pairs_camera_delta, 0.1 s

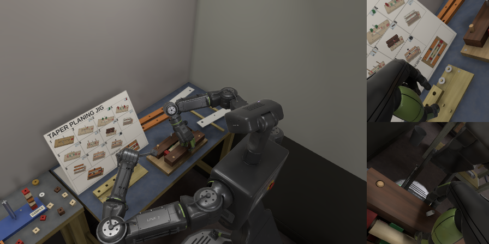R 12 120 1513, -7 71 70, 75 49 -43, 47, tips 14 16 124, 24 78 125, 6 78 125, -10 43 56, -22 42 51. L -240 203 1317, -7 72 69, 33 67 -67, 17, tips 15 -25 124, 15 -68 125, 6 -44 75, -10 -40 66, -22 -39 60. Base. Camera 1204, 7 -73 -68

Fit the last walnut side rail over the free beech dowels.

R: position x=+0 y=+0 z=+0 rotation rx=+0.1 ry=-0.1 rz=-0.1 grip=-15 thumb thumb_x=+3 thumb_y=+35 thumb_z=-10 index index_x=-2 index_y=-18 index_z=-4 middle middle_x=+0 middle_y=-17 middle_z=-5 ring ring_x=+0 ring_y=+0 ring_z=+0 little little_x=+1 little_y=-1 little_z=+1 | L: position x=+0 y=+0 z=+0 thumb thumb_x=+0 thumb_y=+0 thumb_z=+0 index index_x=+0 index_y=-1 index_z=+0 middle middle_x=+0 middle_y=+0 middle_z=+0 ring ring_x=+0 ring_y=+0 ring_z=+0 little little_x=+0 little_y=+0 little_z=+0
